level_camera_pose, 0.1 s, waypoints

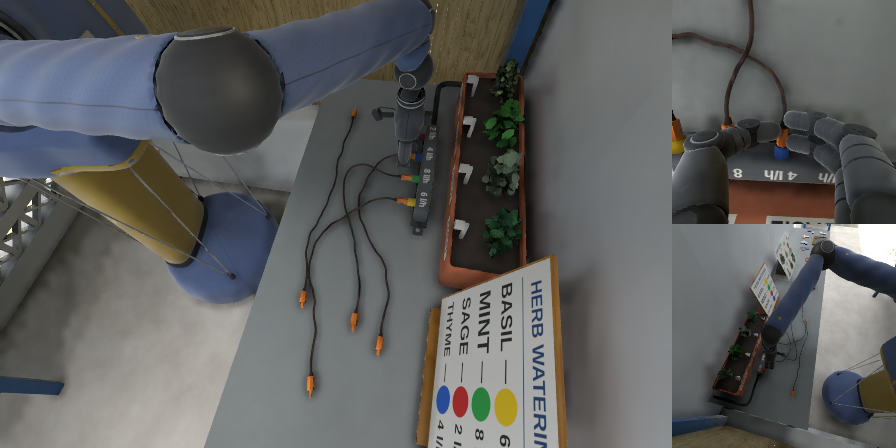R 110 745 594, 1 100 -1, 23 1 97, 4, tips 0 -15 159, 15 9 161, -15 14 161. Base. Camera 785, -9 88 47, 99 10 0
R527686399501600499523501597004t500500500i500500500m500500500 B500500500

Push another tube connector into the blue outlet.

R527686399501600499523501597000t500514491i500490493m500488494
